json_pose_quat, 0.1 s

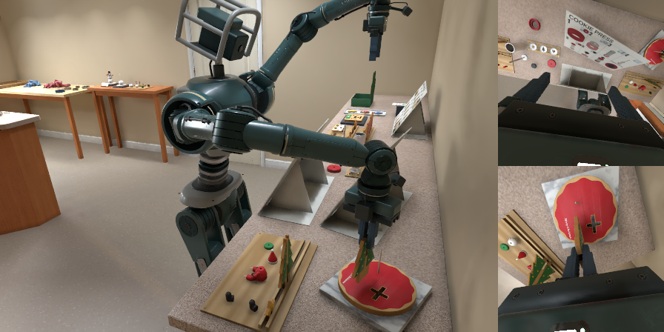R 569 -304 1049, -1 0 -100, 94 -33 -1, 8. L 490 260 1408, 0 0 -100, 0 -100 0, 110. Base. Camera 617 -1005 1522, -40 83 -39, 90 42 -4
{"right": {"position": [0.569, -0.304, 1.049], "rotation": [0.002, -0.815, -0.579, 0.007], "gripper": 0.008}, "left": {"position": [0.490, 0.260, 1.408], "rotation": [0.000, -1.000, -0.001, -0.001], "gripper": 0.110}, "base": [0.000, 0.000, 0.000]}

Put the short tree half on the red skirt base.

{"right": {"position": [0.604, -0.309, 1.043], "rotation": [0.000, -0.828, -0.561, 0.003]}}
